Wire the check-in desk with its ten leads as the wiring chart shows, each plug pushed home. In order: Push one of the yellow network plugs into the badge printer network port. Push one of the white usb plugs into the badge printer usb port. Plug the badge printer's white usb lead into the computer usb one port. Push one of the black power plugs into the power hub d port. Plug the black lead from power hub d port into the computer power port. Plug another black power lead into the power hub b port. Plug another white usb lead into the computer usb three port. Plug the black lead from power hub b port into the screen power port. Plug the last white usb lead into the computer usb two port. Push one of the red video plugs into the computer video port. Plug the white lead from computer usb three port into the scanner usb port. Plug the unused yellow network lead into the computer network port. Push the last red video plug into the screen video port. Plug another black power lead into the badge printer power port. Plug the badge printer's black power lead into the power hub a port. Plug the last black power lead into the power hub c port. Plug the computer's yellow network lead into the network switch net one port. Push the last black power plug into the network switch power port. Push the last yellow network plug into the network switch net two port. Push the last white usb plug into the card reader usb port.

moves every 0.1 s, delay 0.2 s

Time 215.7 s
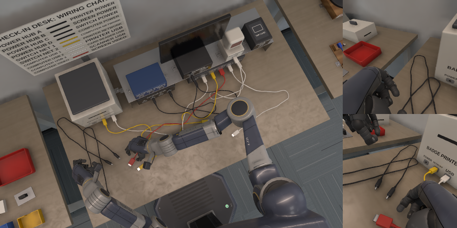C579 R458801257476588460414500552017t515524624i516570625m506544574r490541566l479539560e562734294 L416781253510588546598500479013t517473607i517433608m507457574r490460566l478461559e484785184

R500508498
R501504499
hold
Ri499500500
Rt499504500i499495500
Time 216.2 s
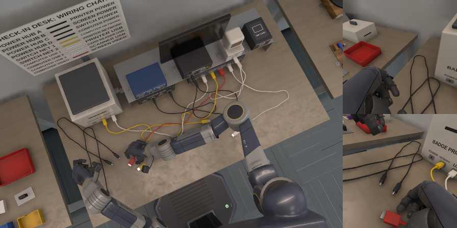C579 R457805256475588460415500552017t516524624i516570625m506544574r490541566l479539560e561737293 L416781253510588546598500479013t517473607i517433608m507457574r490460566l478461559e484784183

hold
Ri500494500
Rt499504500i500493500
Rt499504500i500493499
Rt500504500i501491499
Rt500504500i501491499
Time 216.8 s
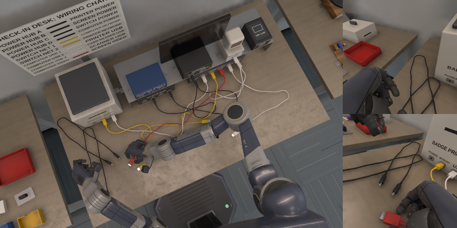C579 R457805256475588460415499552011t515529624i515566626m506544574r490541566l479539560e561737293 L416781253510588546598500479013t517473607i517433608m507457574r490460566l478461559e484784183

Rt500505499i501493498
Rt501518493i503481492m500500498r500500497l500501498
Rt502530486i505470485m500500497l501500497
Rt503533485i506468484m500500497r500500497l501500497
Rm500500497r500500497l501500497
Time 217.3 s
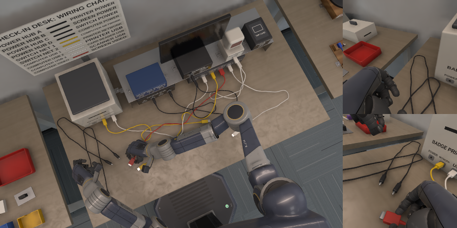C579 R457805256475588460415500552006t516531624i516561625m506544572r490541564l479539558e561737293 L416781253510588546598500479013t517473607i517433608m507457574r490460566l478461559e484784183

Rm500500497r500500497
Rm500500497r500500497l500500498
Rm500500497r500500497l500500498
R501499500
R501492500m500500497r500501497l500501498
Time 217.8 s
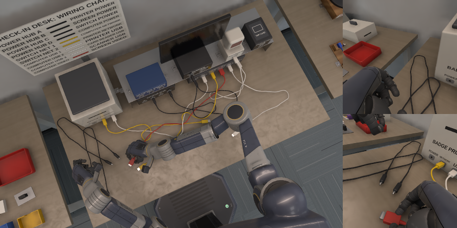C579 R457805255475588460415500552006t516532624i516561625m506544568r491540560l479539554e561737293 L416781253510588546598500479013t517473607i517433608m507457574r490460566l478461559e484784183

R504478504500503500500t502529488i505471487m500500497
R511463511500509500500t502522492i504479492m500500497l500501498e515485509
R520461520500514500500t501514495i502486495m500500497r499501498e525486510
R528470530500518500500t501516495i501483494m500501498l500501499e533496506
R532479535500521500500t502519493i501480492r499501499e537502503
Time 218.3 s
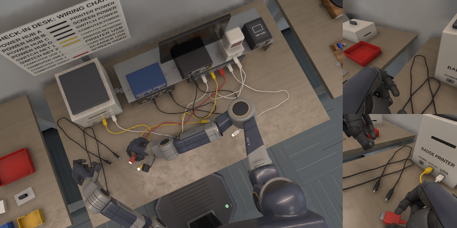C579 R462792261471588463422500562006t515532624i518562625m506544563r490541557l479541551e568732296 L416781253510588546598500479013t517473607i517433608m507457574r490460566l478461559e484785184

R532483536500524500500t503523492i504477491r500502500l500501500e533505500
R531484535500526500500t504527490i505474489e527505498
R530484534500527500500t504529488i504471486r500501500e521505497
R531485532500527499500t505532486i503467483e517504497
R532486531500528499500i506468484e512502498
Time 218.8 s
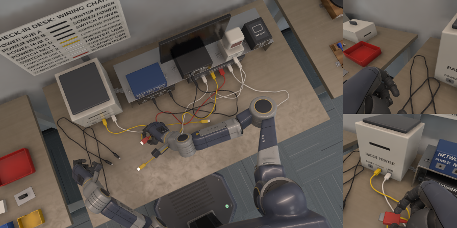C579 R478782281457588480458500591006t515532624i516562625m506545562r490543556l478542551e585734296 L416781253510588546598500479013t517473607i517433608m507457574r490460566l478461559e484785184

R533487528500529500500e509503498
R535488525500529500500t505532485e506504497
R538489522501529499500e505504497
R540491519501530499500e504506497
R541492518500530499500e504504498
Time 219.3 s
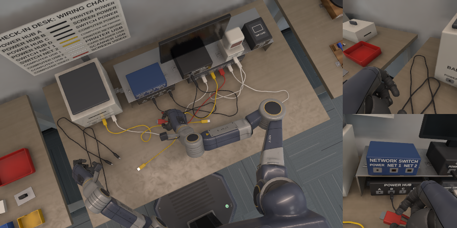C579 R497775298453588505511500599006t516532624i515562625m507545562r490543556l478542551e591736294 L416781253510588546598500479013t517473607i517433608m507457574r490460566l478461559e484785184

R541491518500529499500
R541491519500528499500
R541492520500528500500e508503497
R541495522500527500500
R540499525500526499500e511496499
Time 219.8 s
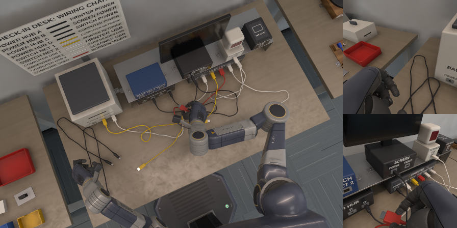C579 R520770309462588529562500579006t516532624i515562625m507545562r490543556l478542551e595739292 L416781253510588546598500479013t517473607i517433608m507457574r490460566l478461559e484785184

R539504528500525499500e514491500
R538507531500522499500t504528488i506471486e515495497
R530509536500518499500t502521492i504477491r500500499e511498497
R518511543500513500500t501513496i503485495l500500499e502498500
R507509539500508500500t500517494i503482493e495497503
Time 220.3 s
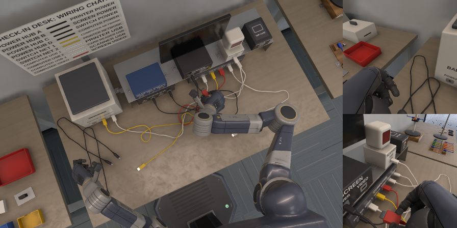C579 R541773327479588542589500545006t517532624i515562625m507545562r490543556l478542551e603737291 L417781253510588546598500479013t517473607i517433608m507457574r490460566l478461559e484785184

R498505526t501521492i504478491e492498504
R495501513t501525490i504475489l500500501e493498503
R497500503501500500500t501523491i504477490
Rt500514495i500484494l501500500
Rt503514496
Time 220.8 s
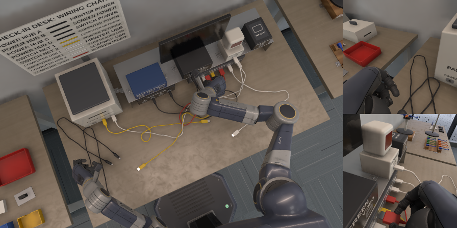C579 R542776340482589543592500539006t515532624i519562625m506545562r490543555l478542551e600736292 L416781253510588546598500479013t517473607i517433608m507457574r490460566l478461559e484785184

R500499499i503485495
hold
hold
hold
R500499499
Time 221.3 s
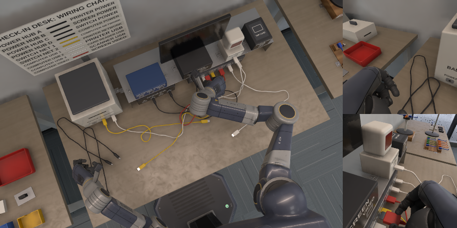C579 R542776340482588543592500539007t516531624i516562625m506545562r490543555l478542550e600736292 L416781253510588546598500479013t517473607i517433608m507457574r490460566l478461559e484785184

hold
R500499499
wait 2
R498498503501501499500
R496498507501502499500
R495498508500502499500
R496499507500502499500
R497499506
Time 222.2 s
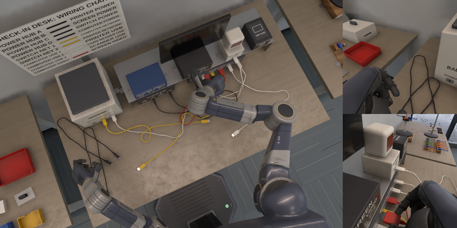C579 R540775342484588544593498537007t516531624i516562625m507545562r490543555l478542550e597735293 L417781253510588546598500479013t517473607i517433608m507457574r490460566l478461559e484785184

R498499505
R498499504
R498499503
R498499502t503517494i502484494r500500501l500500501
Rt503520493i502480493
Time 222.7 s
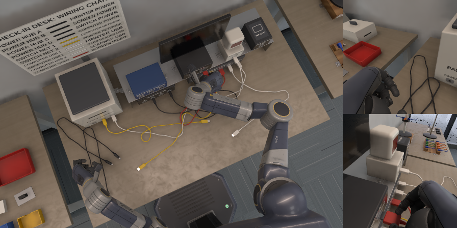C579 R539775345485589544593498535007t516531624i516562625m506545562r490543555l478542550e595735294 L417781253510588546598500479013t517473607i517433608m507457574r490460566l478461559e484785184

Rt504524491i504477491
Rt504526490i505474489
Rt505530487i506469485
R498500502t505531486i504467483
R499499503
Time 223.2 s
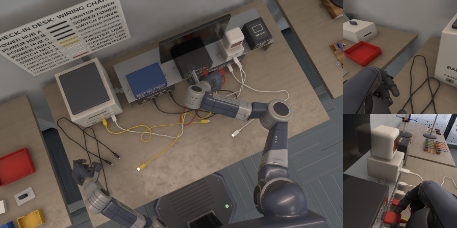C579 R539775346485589544593498535006t516533624i517562625m506545562r490543556l478542551e594735294 L417781253510588546598500479013t517473607i517433608m507457574r490460566l478461559e484785184

R498499504i507468484
R498500506
R498500505
hold
hold
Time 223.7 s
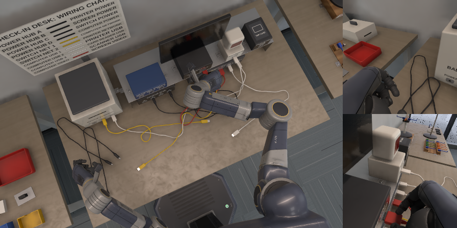C579 R538775347486589544594498535006t514533623i515562625m507545562r490543556l478542551e594735294 L417780253510588546598500479013t517473607i517433608m507457574r490460566l478461559e484785184

R497500504
R496501505
R496501506
R496500506
R495500506t510530486
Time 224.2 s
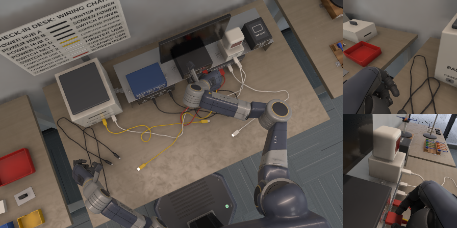C579 R538775347486589544594497535005t513533623i515562625m507545562r490543556l478542551e593735294 L417780253510588546598500479013t517473607i517433608m507457574r490460566l478461559e484785184

hold
Rt506530486i507466483
hold
R498500503
Re500497501
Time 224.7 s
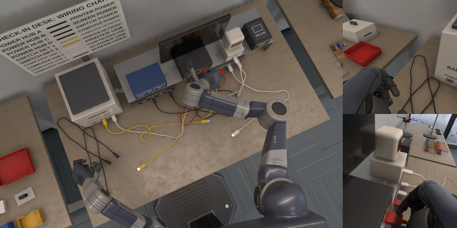C579 R538775348486589544594497535005t512534623i515563625m507545562r490543556l478542551e592734295 L417780253510588546598500479013t517473607i517433608m507457574r490460566l478461559e484785184

L500501500i500501500
R497500503 L500507501500504500500t501497499i501503499m500500499r500500499
R497500504 L501514503499511500500t501500500i500501500m499500500r500500501
L501515504499521500500t500499500
L500513504500530499500r500500501
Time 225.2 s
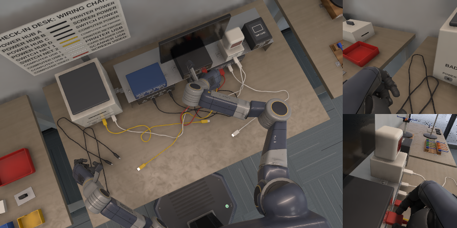C579 R538775348486589544594497535005t512534623i515563625m507545562r490543556l478542551e592734295 L417784253514588545596500471011t518472606i518435608m506457574r490460566l478461559e485785183

R499499499 L499511504500534499500
R501499495t506523491i505474489 L499510503500534500500
R502499496t501508498i502491498 L500509503501535501500
R502497495t498500500i500501500 L501507502501535501500
R504489490t498499500i500502500 L502507501500535500500
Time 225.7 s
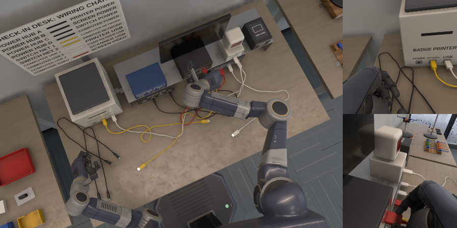C579 R538775347485588544593498535006t513533623i515563625m507545562r490543556l478542551e594734294 L418790255538588528561499420011t517471606i517434608m506457574r490460566l478461559e475783194

R509482482500499500500t498498499i499503499e512495499 L502508501500535500500
R520481469500496500500t500496500m500500501e528496494 L501508502500534500500
R531486461500491500500t502496500i500502500m500500502r500500503l500500503e543499486 L501509503500534500500
R543496467500485501500t502497501m500499507r500498506l501498505e562500472 L502510503500535501500
R552505477499480501500t502498501m500497506r500499504l500499503e576495456 L503511504500533501500
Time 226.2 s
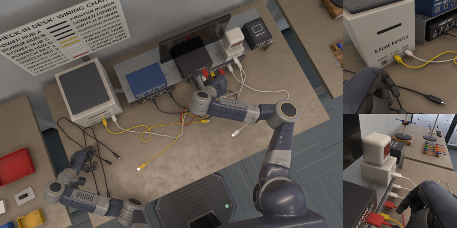C579 R546767335482588544591498542012t512529623i515567625m507545563r490543557l478542552e606733291 L419795256548588498498499400011t517471606i517434608m506457574r490460566l478461559e458776205

R555510485499477500500m500499507r500498505l501498504e581476444 L503512504500523500500
R555513489499476500500m500501504r500498504e575456434 L502512502500512500500
R556514488499477501500t501500500m500501504l501499503e561459421 L501507501501505501500
R554513488499479501500r500500502e544469418
R542510491500485501500l500500502 L501500499500500500500
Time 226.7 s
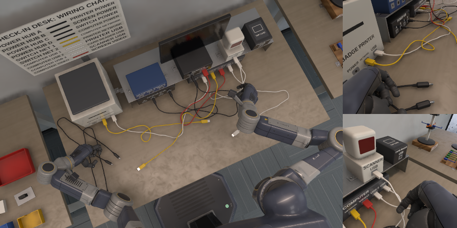C579 R575773326465588531565499576014t514527624i515567625m507544572r490540565l479539558e646719258 L420801257543588481461500408011t517471606i517434608m506457574r490460566l478461559e450770209

R529506495500492500500m500500501l500500501
R515503499
R504500500500499500500 L499500500
hold
hold
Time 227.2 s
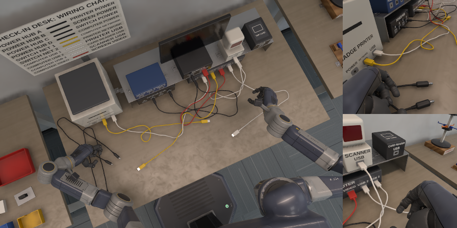C579 R588776323460588525553500585013t515527624i515567625m507543574r490540566l479539559e653712239 L420801257543588481461499408011t517471606i517434608m506457574r490460566l478461559e450770209

L507501495501501500500
L513503492501502500500
L516504491500503500500e510509489
L516506491500504500500e507509486
R500500499 L512511493e506507488
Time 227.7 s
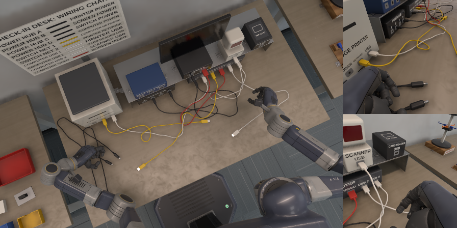C579 R588776323460588525553500585013t515527624i515567625m507543574r490540566l479539559e653712239 L424803255543588480458500409011t517471606i517434608m506457574r490460566l478461559e453773206

L507516496
L503513498
L501508499500501500500
L500504499
hold
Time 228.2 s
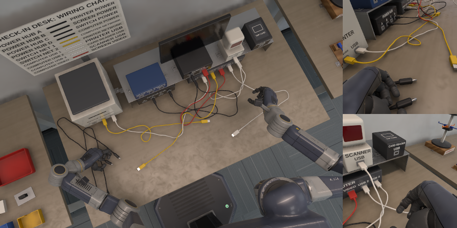C579 R588776323460588525553500585013t515527624i515567625m507543574r490540566l479539559e653712239 L428809253542588479456500410011t517471606i517434608m506457574r490460566l478461559e455776202

hold
Lt500496500i500505500
Lt500495500
Li501506500
Li501506499
Li501506499
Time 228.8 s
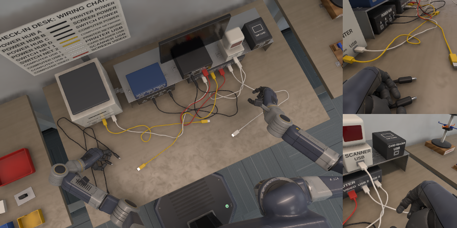C579 R588776323460588525553500585013t515527624i515567625m507543574r490540566l479539559e653712239 L428809253542588479456500410005t517467606i518438608m506457574r490460566l478461559e455776202

Lt500499500i500505500
Lt501498498i501504498r500500499
Lt502486492i503513491m501500498r500500497l501500498
Lt503477485i505521483m501500497
Lt504475483i506523481m500500497r500500497l501500497
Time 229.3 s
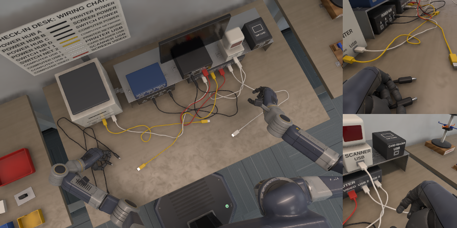C579 R588776323460588525553500585013t515527624i515567625m507543574r490540566l479539559e653712239 L428809253542588479456500410001t518466606i518443608m506457574r490460565l479461559e455776202

Lt503473482i506525481m500500497r500500497
Li506525480m500500497r500500497l501500498
Lm500500497r500500497l500500498
Lt503474481i506526479m500500497r500500497l500500498
hold
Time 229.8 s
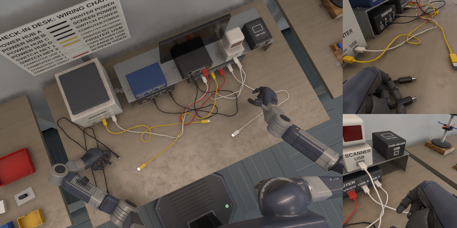C579 R588776323460588525553500585013t515527624i515567625m507543574r490540566l479539559e653712239 L428809253542588479456500410000t518465607i519442609m506457568r490460561l479461555e455775202

L500499499m500500497r500499498l500499498
L500493499
L500485499501498500500
L499479502501488500500i506526478m500499498r499499498l500499499
L498478506500478500500
L497483509500471499500
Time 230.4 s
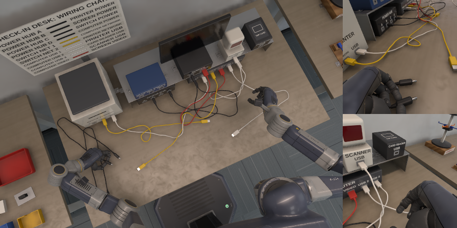C579 R588776323460588525553500585013t515527624i515567625m507543574r490540566l479539559e653712239 L428805253543589481459500409000t518465607i519442609m506457565r491460558l479460552e457776202

L497490509500467499500m500499499r500498499l500499499
L497495509500466500500
L497498510500466500500
L497499509500466500500
L497500509500465500500
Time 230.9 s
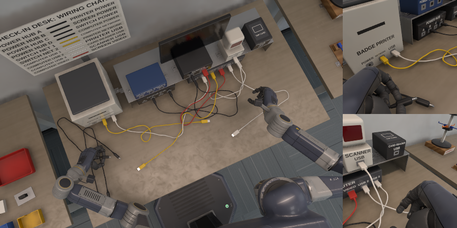C579 R588776323460588525553500585013t515527624i515567625m507543574r490540566l479539559e653712239 L426798259546588508517500401001t518465606i519442609m506455563r490457556l478458551e469782196

L498501508500465500500
L498501508500466500500
L498501509500466500500
L498501509500465500500
L498501509501465500500
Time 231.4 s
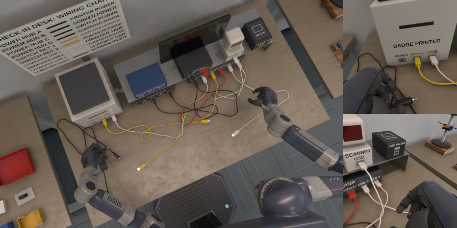C579 R588776323460588525553500585013t515527624i515567625m507543574r490540566l479539559e653712239 L424799266532589534574500433001t517464606i519442609m506455562r490457556l478458551e483785184

L498502509501466500500
L498502510500466499500
L497502511500465499500
L496503511500465500500
L495504513500466501500
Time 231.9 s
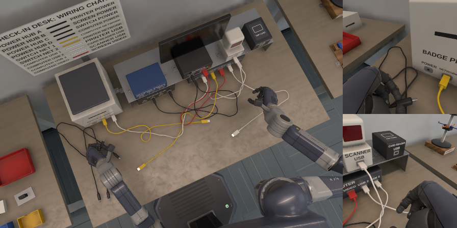C579 R588776323460588525553500585013t515527624i515567625m507543574r490540566l479539559e653712239 L422800272505588547600499492001t517464606i519442609m506455562r490457556l478458551e483785184

L493507520500471501500
L490511525500478500500
L490510521500488500500
L493507513
L496503505
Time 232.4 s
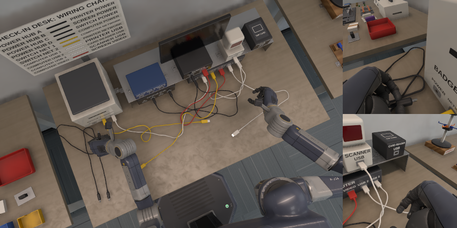C579 R588777323460588525553500585013t515527624i515567625m507543574r490540566l479539559e653712239 L418804283480588543591500543001t517464606i519442609m506455562r490457556l478458551e478781202

hold
L500500499
hold
L499500500501500499500
L498499501502499495500
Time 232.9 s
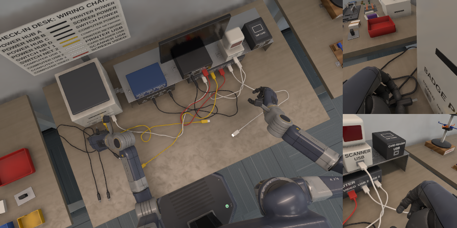C579 R588776323460588525553500585013t515527624i515567625m507543574r490540566l479539559e653712239 L416805285479588542590500544001t517464606i519442609m506455562r490457556l478458551e478781204

L497499503504498490500
L496500504506497487500
L496500504506497487500
L497499504504498490500
L497500504503499493500
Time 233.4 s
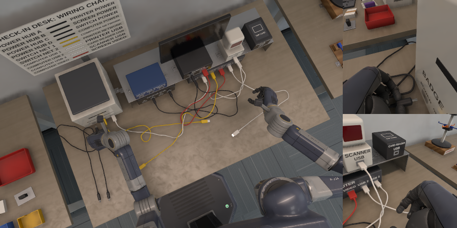C579 R588776323460588525553500585013t515527624i515567625m507543574r490540566l479539559e653712239 L416805288491587548587483546001t517464606i519442609m506455562r490457556l478458551e476779208

L498500502
L499499500501500499500
hold
hold
L500500498
